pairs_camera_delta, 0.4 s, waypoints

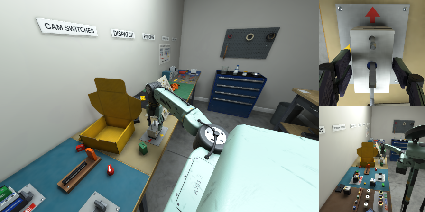R -29 122 692, 0 87 50, -91 -20 35, 64. Base. Camera 525, 0 -87 -50

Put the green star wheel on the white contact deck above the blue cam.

position x=+0 y=-26 z=-15 | base forward=+0 left=+0 turn_left=+0.0
